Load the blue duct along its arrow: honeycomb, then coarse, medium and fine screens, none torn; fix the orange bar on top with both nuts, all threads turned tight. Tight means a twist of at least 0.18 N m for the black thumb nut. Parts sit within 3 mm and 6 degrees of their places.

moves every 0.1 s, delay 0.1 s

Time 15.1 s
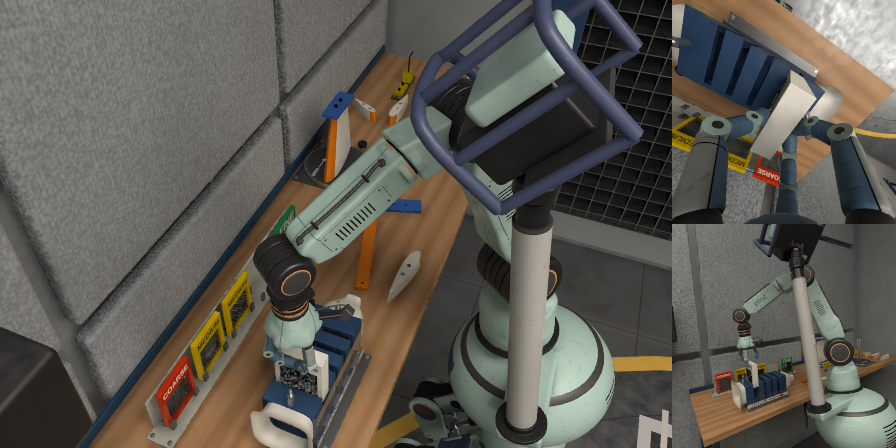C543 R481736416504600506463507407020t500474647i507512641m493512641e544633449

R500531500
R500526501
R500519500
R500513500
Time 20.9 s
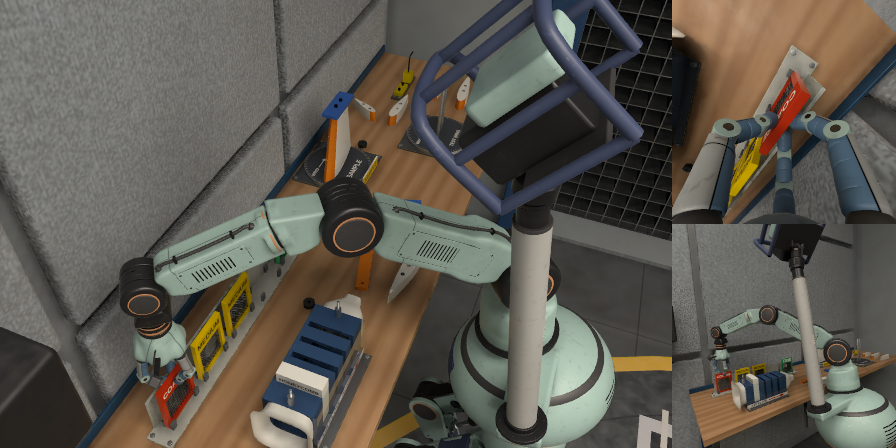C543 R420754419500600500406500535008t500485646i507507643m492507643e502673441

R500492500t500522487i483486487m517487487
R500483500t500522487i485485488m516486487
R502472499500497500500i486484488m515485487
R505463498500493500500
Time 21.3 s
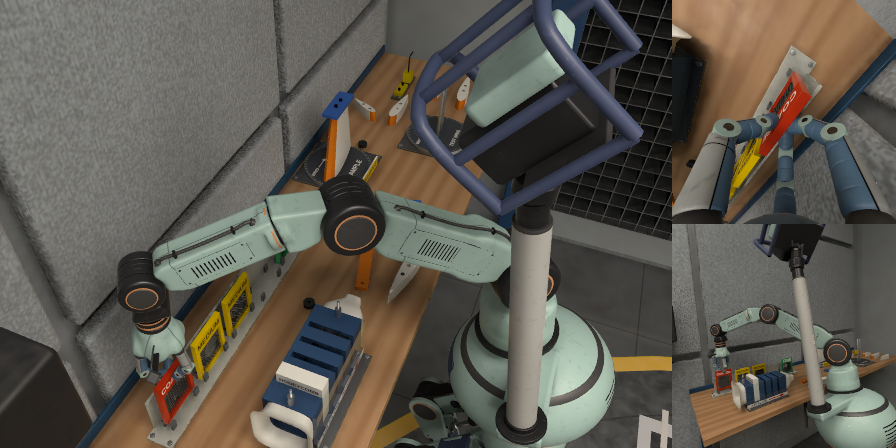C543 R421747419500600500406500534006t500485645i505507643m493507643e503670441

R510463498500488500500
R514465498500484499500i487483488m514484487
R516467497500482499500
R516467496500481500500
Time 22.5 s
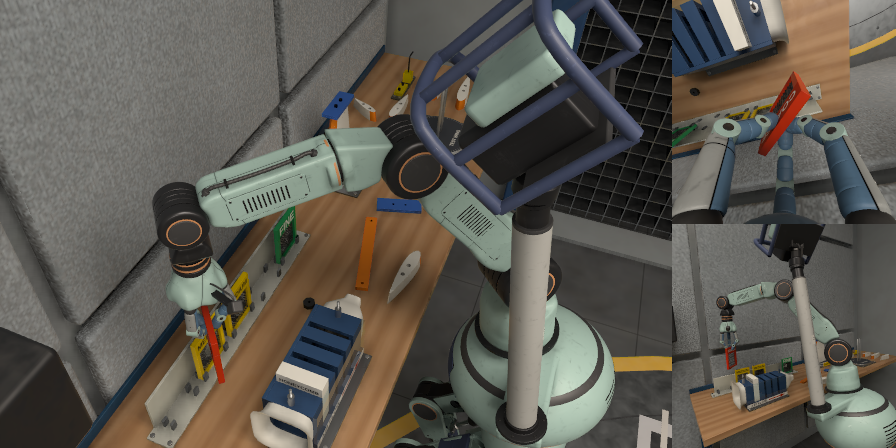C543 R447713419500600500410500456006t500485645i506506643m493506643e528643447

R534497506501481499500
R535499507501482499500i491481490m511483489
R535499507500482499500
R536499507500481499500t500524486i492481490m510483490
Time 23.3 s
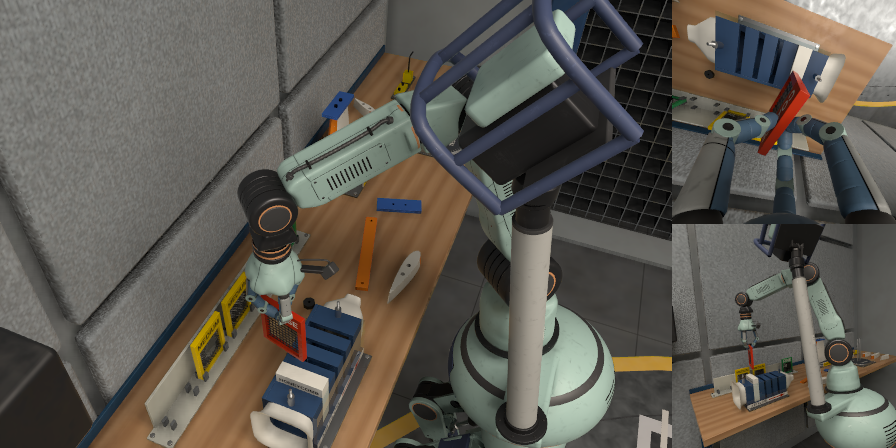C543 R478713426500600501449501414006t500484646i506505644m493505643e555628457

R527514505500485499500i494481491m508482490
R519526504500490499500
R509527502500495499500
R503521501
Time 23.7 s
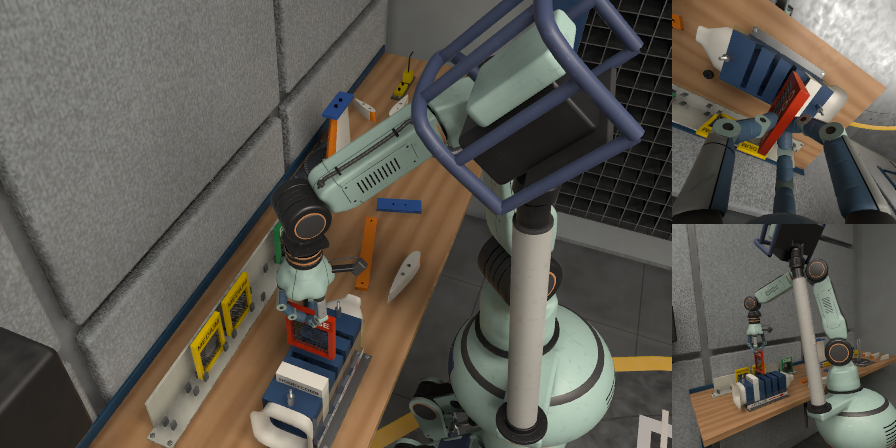C543 R486721428501600501464502407006t500484646i506505644m493505643e559627459

R500512500
hold
hold
hold
R500500500
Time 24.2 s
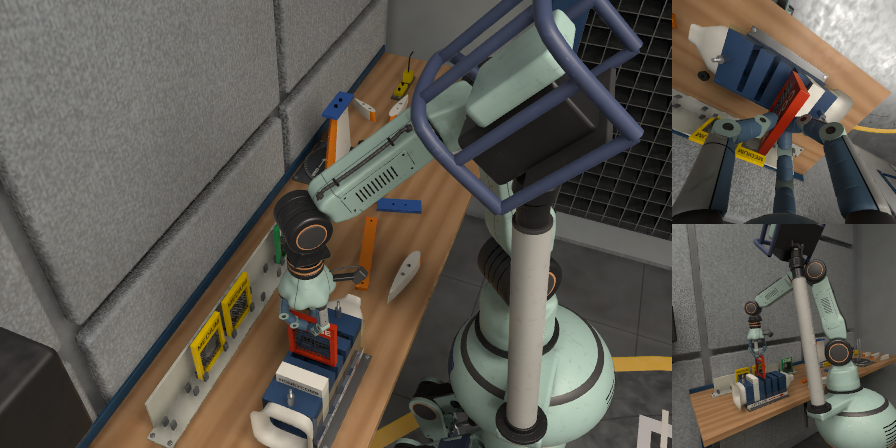C543 R486724428501600501464502407006t500484646i506505644m493505643e558627458

R500502500
R501504499
R500505499
R500504499t500526484i495482491m507482490
R500504500
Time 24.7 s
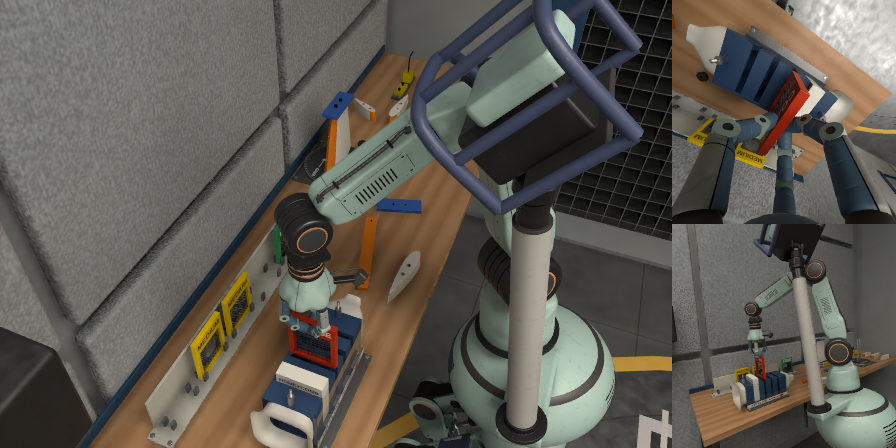C543 R487726428501600501464502407006t500484646i506505644m493505643e558628458

R500504500
R500504500
R500504500
R500502500
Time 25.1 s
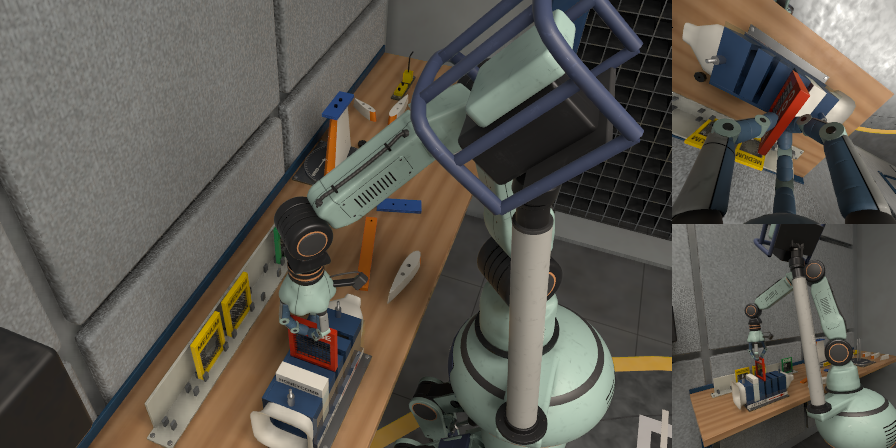C543 R487728428501600501464502407006t500484646i506505644m493505643e557628458

hold
hold
R500506500
R500514500
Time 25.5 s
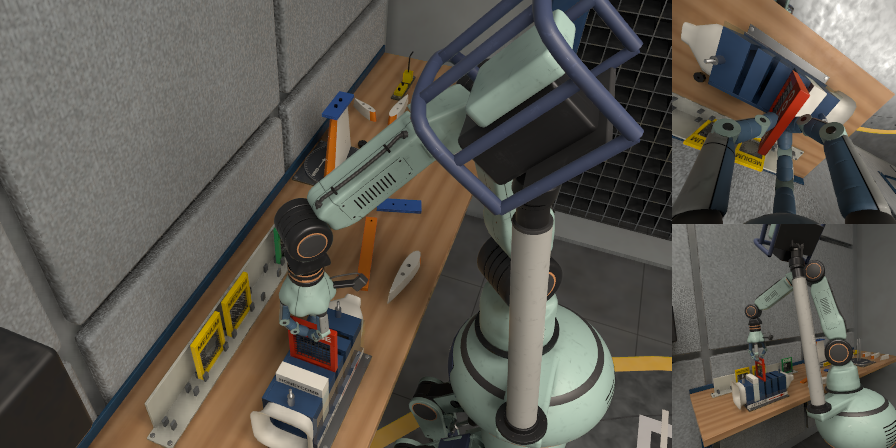C543 R487729428501600501464502407006t500484646i506505644m493505643e556628457

R500521500
R500527501
R500530501t500526483i495482492m507482491
R499531500
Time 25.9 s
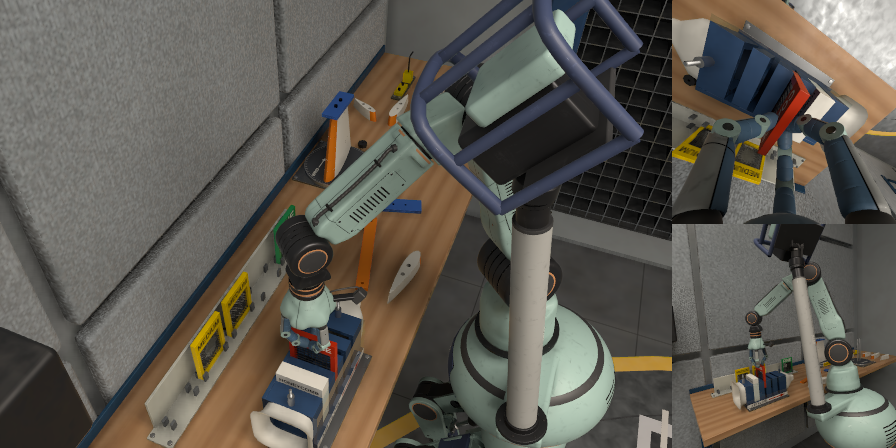C543 R487741428501600501464502407006t500484646i506505644m493505643e551630456

R500526500
R500519500
R500514501
R499509501
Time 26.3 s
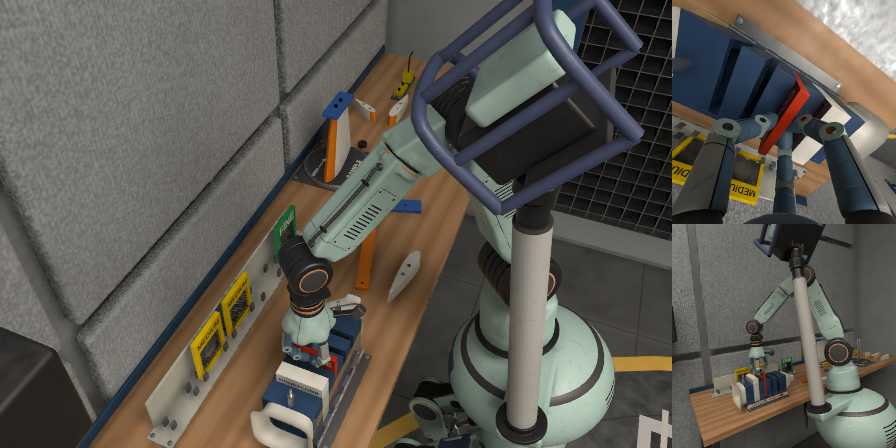C543 R487750428501600501464502407006t500484646i506505644m493505644e546632454

R499504500
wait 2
R499500500t500521488i494489494m507489493
R499499500t500507496i498495498m502495498
R499498500t500499500i501500500m499500500
R499496500t500497500i503501500m497501500
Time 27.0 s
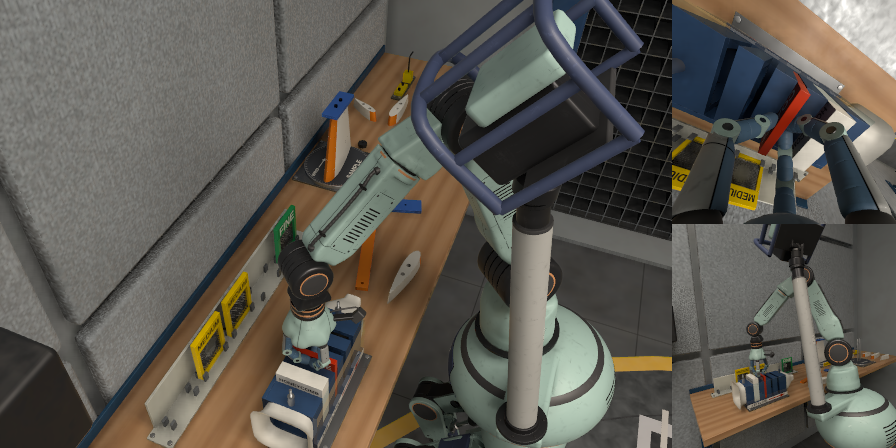C543 R487751428501600501464502407007t500483646i507506644m493506644e545632454

R500489500t500496500i504502500m495502500
R500482501500501500500t500492500i512506502m488506502
R499476501500506500500i512506502m488506502
R498474502500511500500t500498500i509504502m492504502
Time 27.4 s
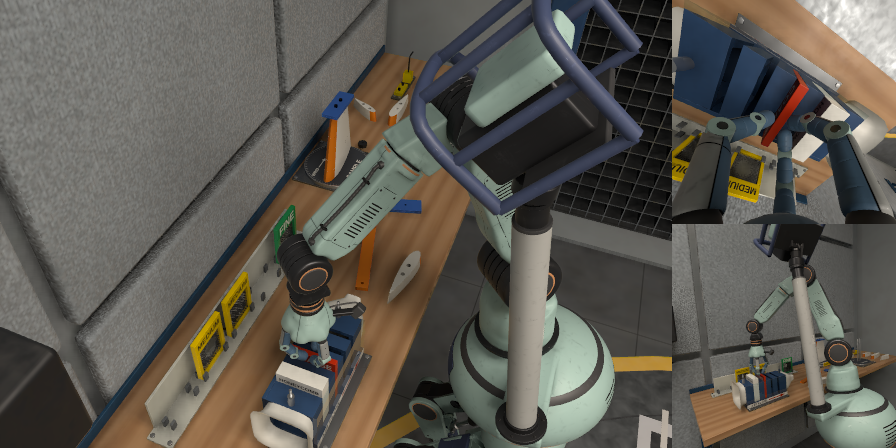C543 R486745428501600501462502407023t500476646i514510645m485510645e549630455

R494477506500515500500
R490483511500517500500m498500501
R486490516500518500500
R483495520501518500500i501500500
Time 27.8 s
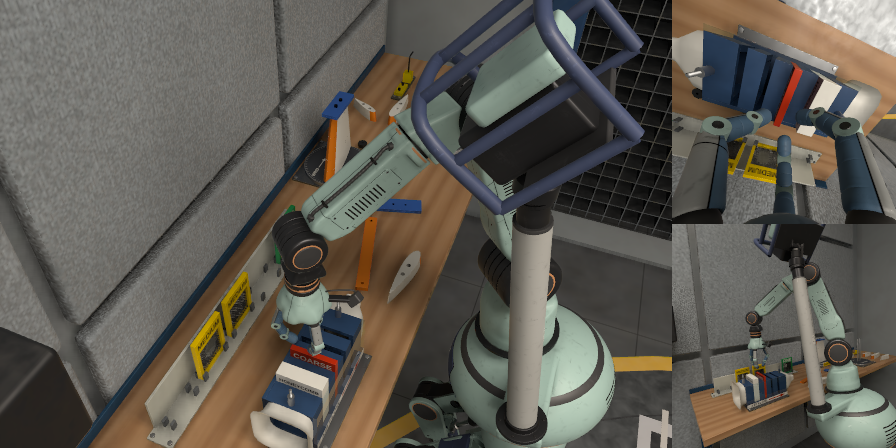C543 R483736431501600501442501419032t500475646i520512646m479512646e552629457

R480498522501518500500
R479500523500518500500
R480501524500518500500
R479500524500519501500
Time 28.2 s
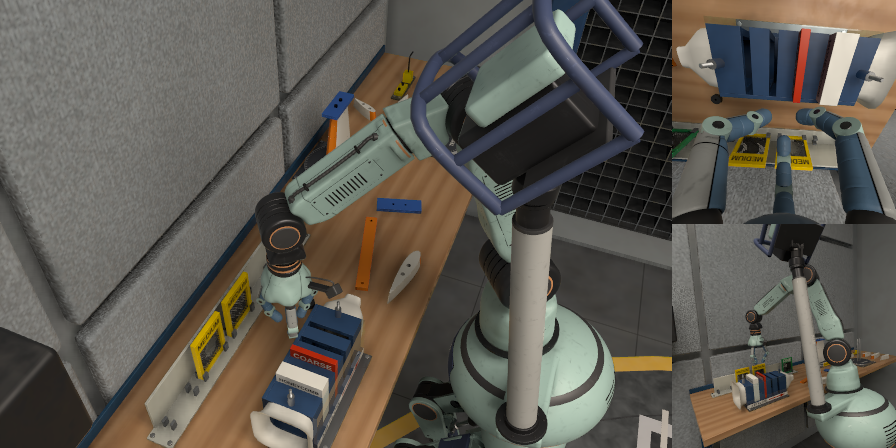C543 R475735439501600501424502435033t500475646i521512646m479512646e548631458

R479500524500519501500
R479500524501518500500
R479501523501518500500
R479501523500518501500
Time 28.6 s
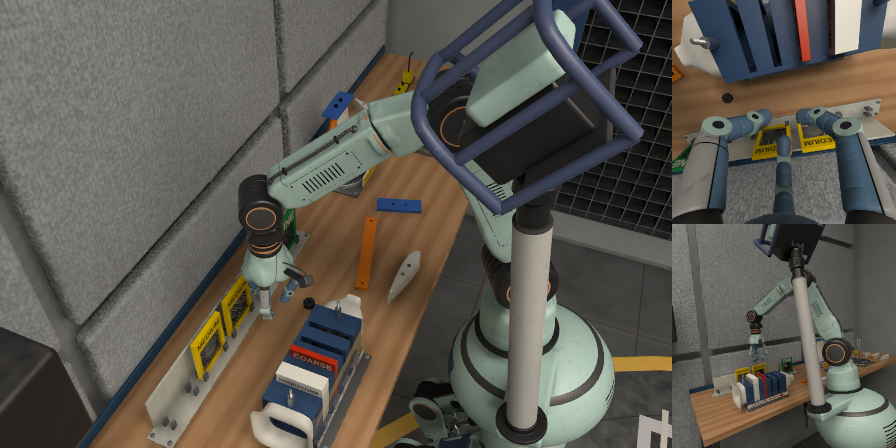C543 R465735451501600501407502462033t500475646i521512646m479512646e540635460

R479500524500518501500
R479500524501518500500
R479500524501518500500
R480501523500518501500
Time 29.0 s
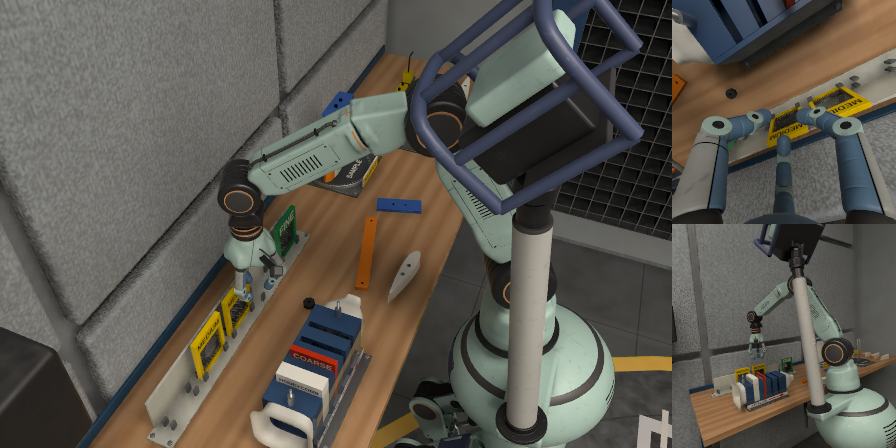C543 R455735461501600500401501489033t500475646i521512646m479512646e533639462

R481503521500518501500
R483505520500518500500
R486510516500518500500
R490515511501518501500
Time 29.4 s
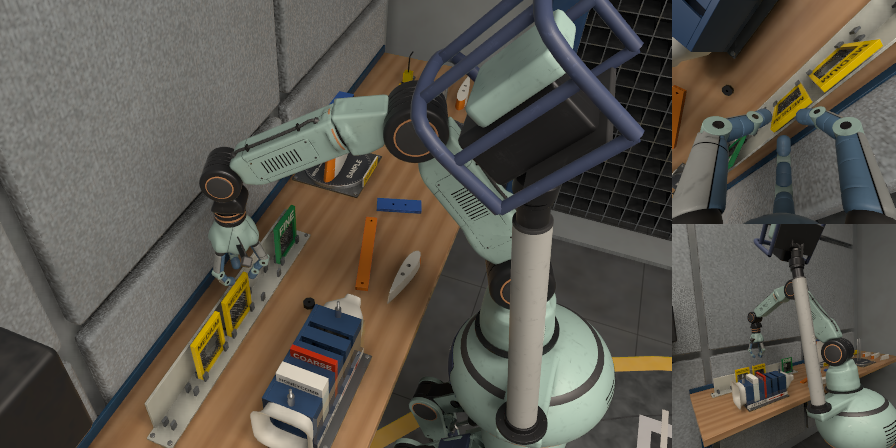C543 R447737470501600500401501517033t500475646i521512646m479512646e526644465

R494517507501515501500
R497515503500511500500
R499510501500506500500
hold
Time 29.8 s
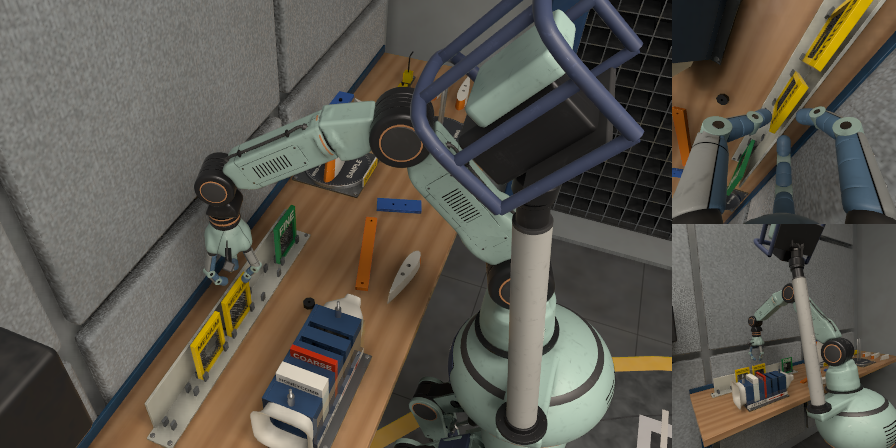C543 R445743473501600500407501537033t500475646i521512646m479512646e523647466

hold
hold
R497506501
R494513503500499501500
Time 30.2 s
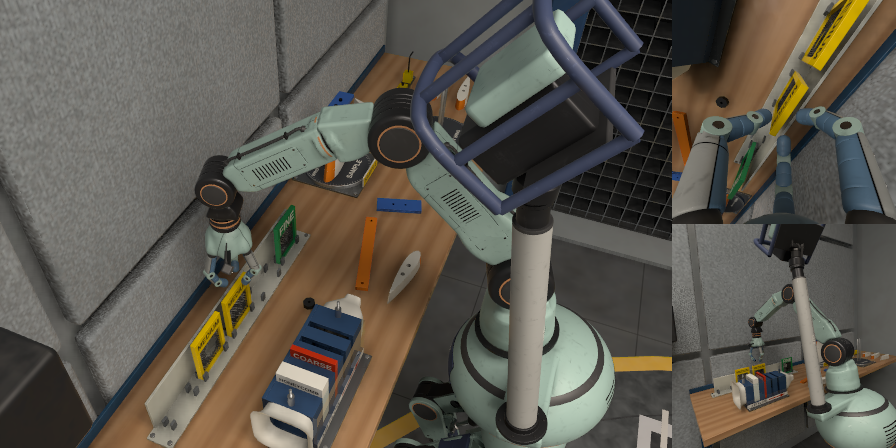C543 R445744473500600500407500537033t500475646i521512646m479512646e522647466

R495518503
R498520502500499500500
R499517501
R500514500
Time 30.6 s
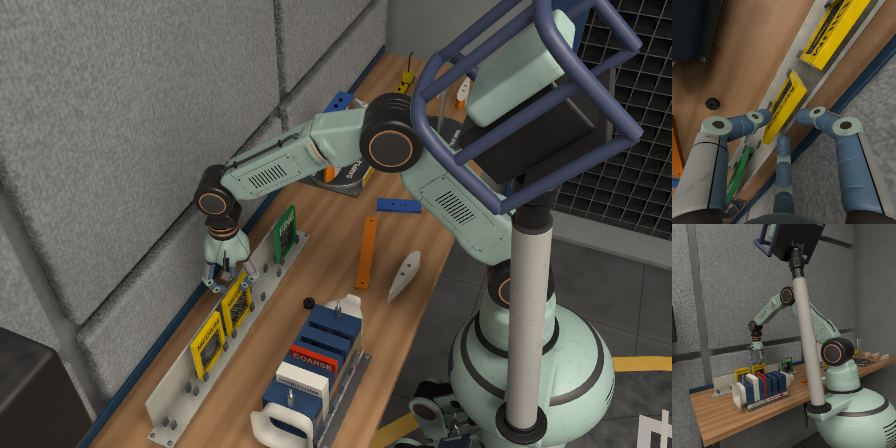C543 R443752474500600500407500536033t500475646i521512646m479512646e519650467

R500508500
hold
hold
hold
Rt500511500i490494500m510495500
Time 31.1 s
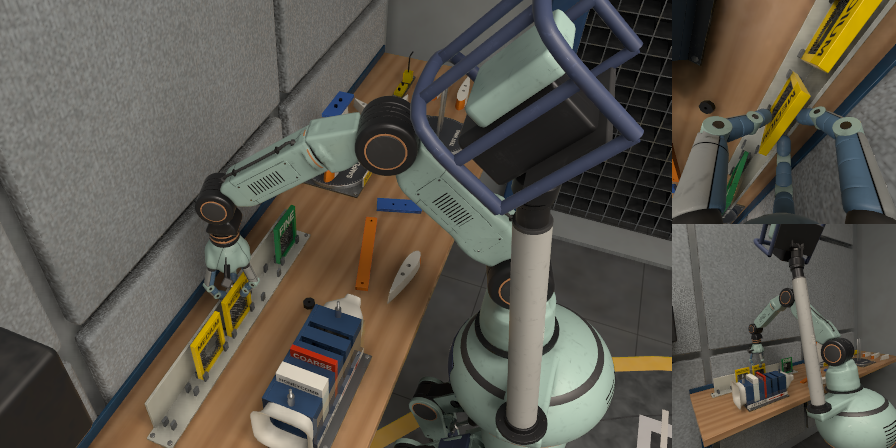C543 R443755474500600500407500536033t500475646i521512646m479512647e518651467

hold
Rt500511500i490494500m510495500
Rt500504498i493496496m508495496
Rt500512492i484490488m516489488
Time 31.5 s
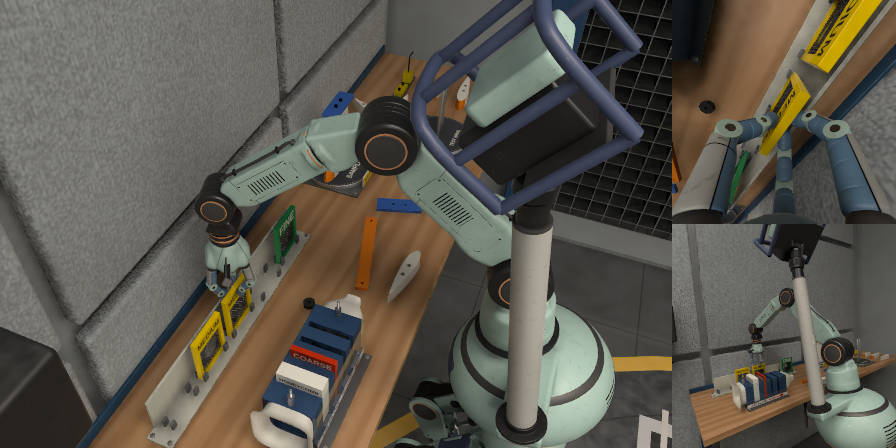C543 R443755474500600500407500536014t500484647i513508647m488508647e518651467

Rt500520487i476484480m524484480
R500495500t500522487i480485484m520486484
R500487500t500522487i485486488m517486487
R501476499500498500500i486485488m516485487
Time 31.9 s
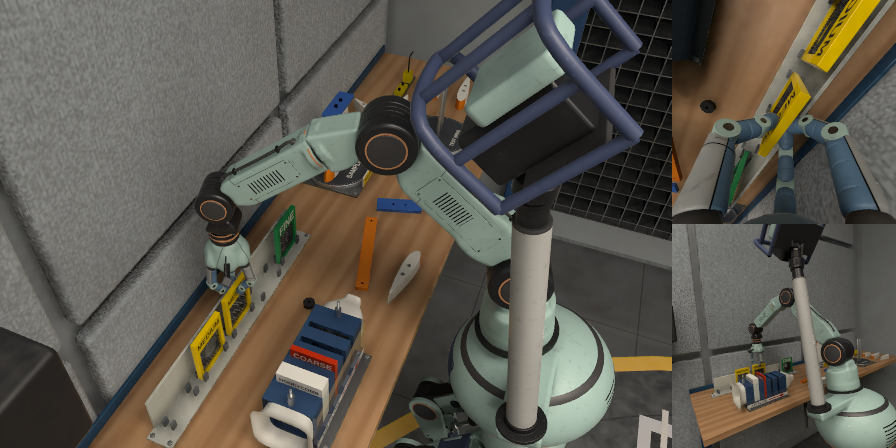C543 R443752474500600500407500536006t500485645i506507642m494507643e519650467

R503466498500495500500t500522487m515485487
R507464496500490500500i486484488m515484487
R510466494500485500500
R512468493500482500500
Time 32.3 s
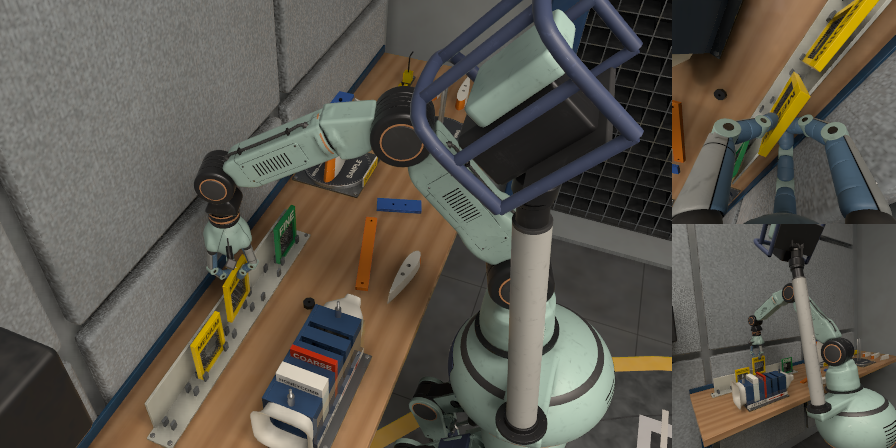C543 R446737472500600500402500522006t500485645i506506643m494506643e526644466

R513470493500481500500i487483488m514483487
R513470493500481500500
R513471492500481499500
R514473491500481499500i489483489m513483488
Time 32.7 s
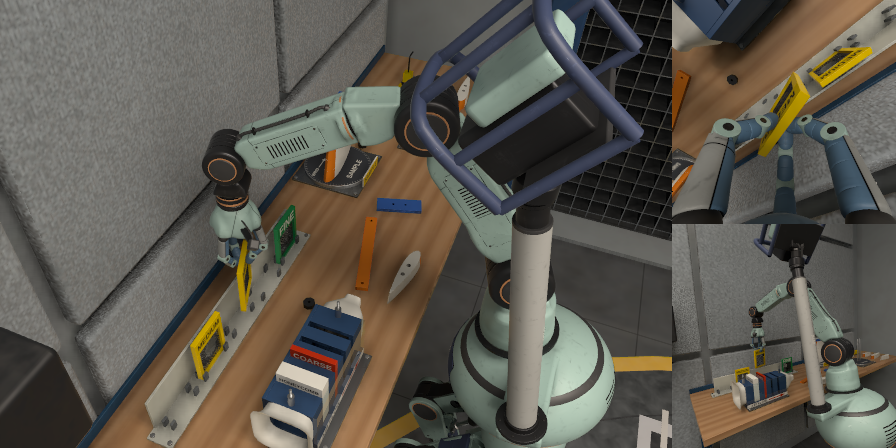C543 R452724469500600500400500493006t500485645i506506643m494506643e534638464

R515477490500482499500
R517480488500482500500
R518484486500481500500
R520487484500481499500t500523486i490482489m511482488
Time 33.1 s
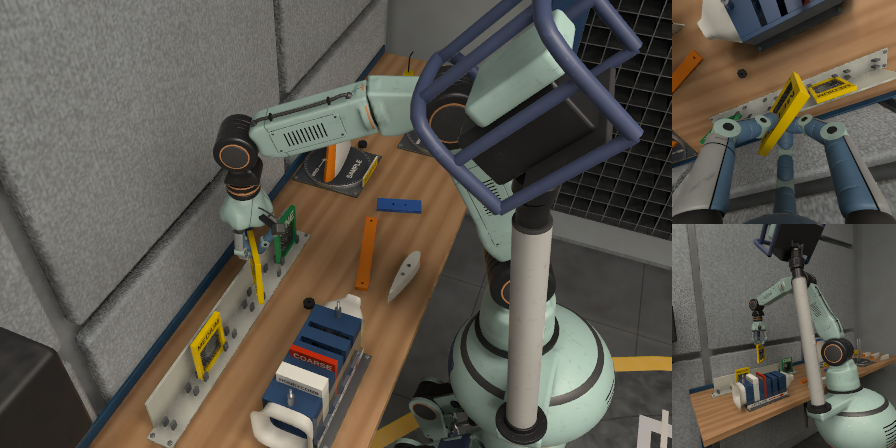C543 R459715464500600501407500465006t500485645i506506643m494506643e543633462

R521490482500482499500
R522494480500481500500
R524497479500481500500i491482490m510482489
R525498478500482499500
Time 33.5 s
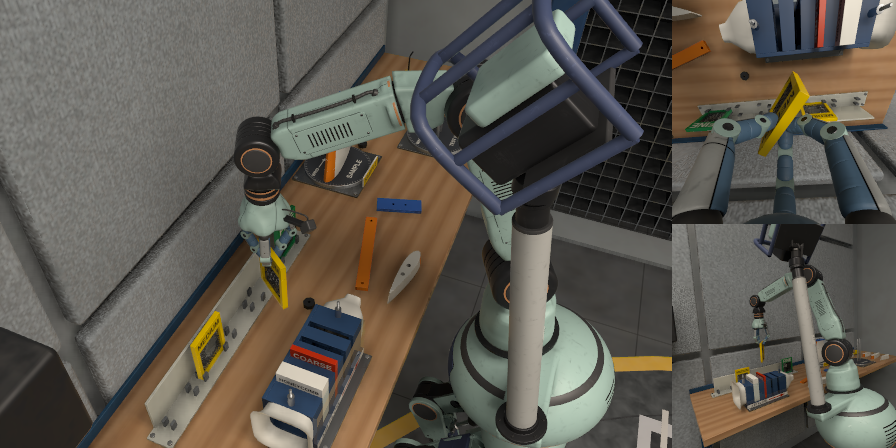C543 R469712456500600501420500440006t500484645i506506643m494506643e553629461

R525499478500482499500
R525500478499481499500
R525500478499481499500t500524485i493482490m509482489
R525500477500481500500
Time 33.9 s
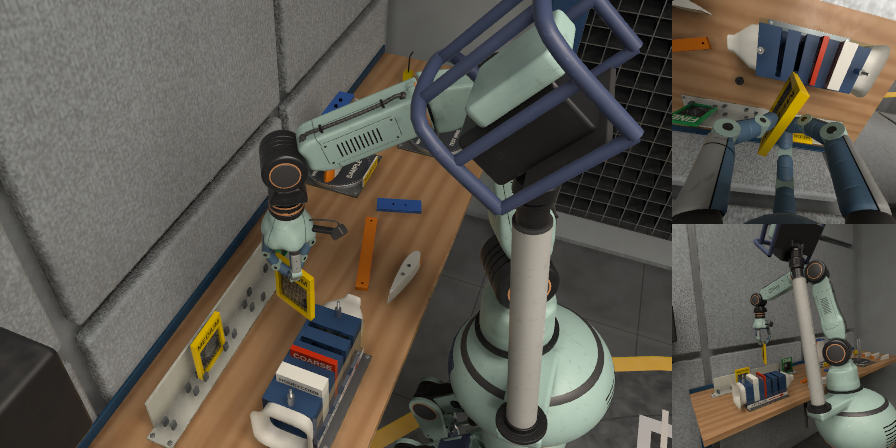C543 R480712447500600501441501419006t500484645i506505643m494505643e562627461

R525501477500481500500
R522509481500484499500i494482491m508482490
R516523486500488499500
R509528491499493499500
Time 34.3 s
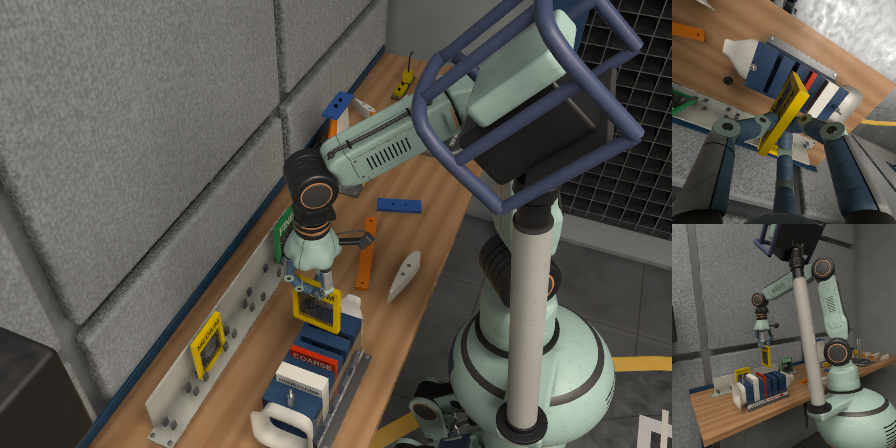C543 R490717439500600502462502408006t500484645i506505643m493505643e567626462

R504524496t500525484m507481490
R501516500
R500507501500500500500
hold
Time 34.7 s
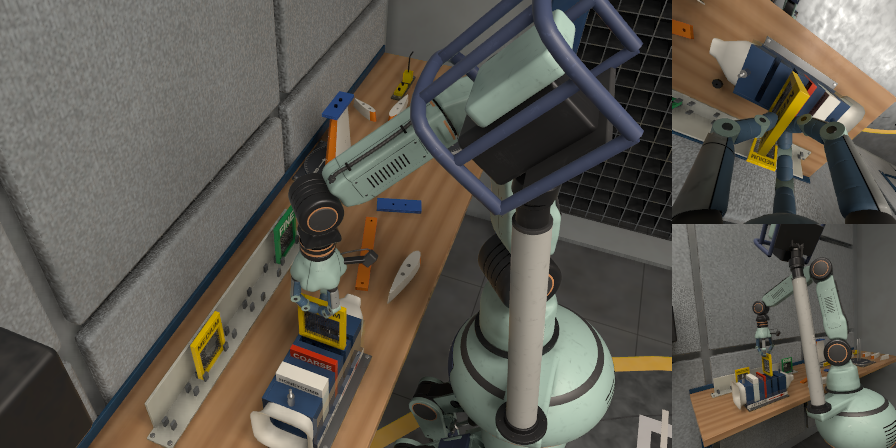C543 R491725438501600501464501407006t500484645i506505643m493505643e565626461

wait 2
R500501499
R499503498
R499505497
R500505498
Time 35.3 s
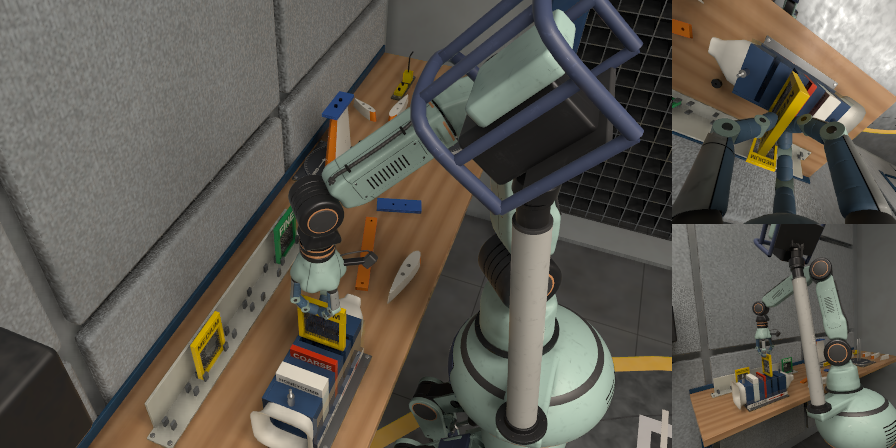C543 R491725437501600501464501407006t500484645i506505643m493505643e564626461

R500504499t500526484i495482492m507482491
R500504500
R500505500
R500505500
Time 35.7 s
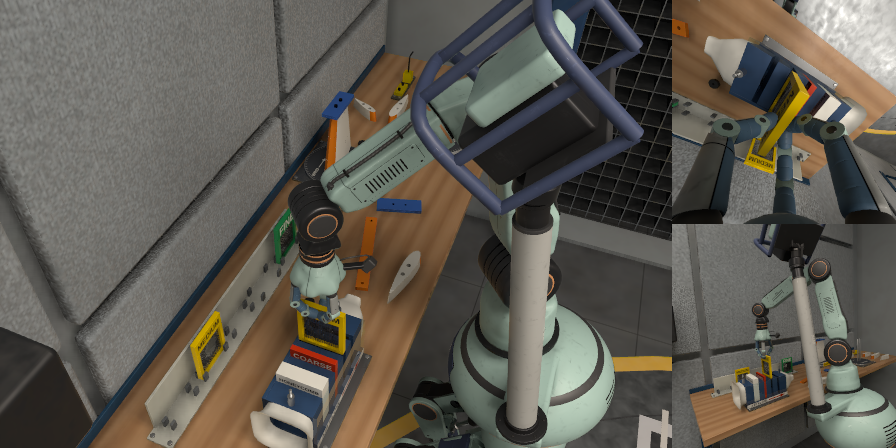C543 R491727437501600501464501407006t500484645i507505643m493505644e563626461

hold
hold
hold
R500506500
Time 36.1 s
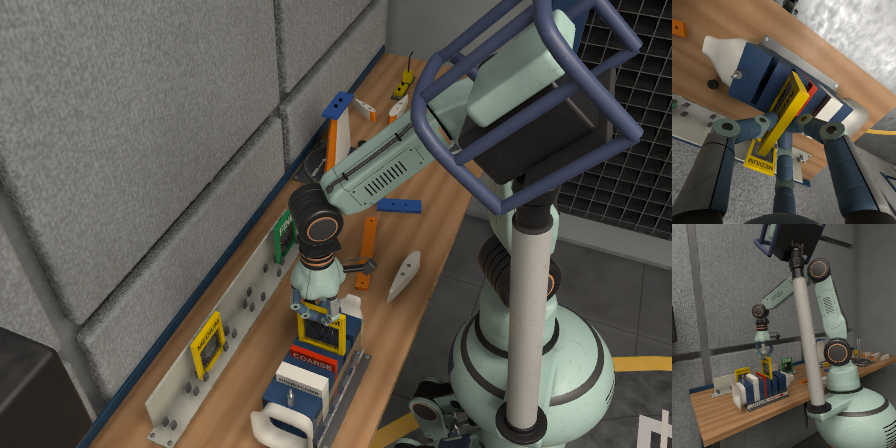C543 R491729437501600501464501407006t500484645i507505643m493505644e563626460

R500514500
R499521501
R500527501
R500531500
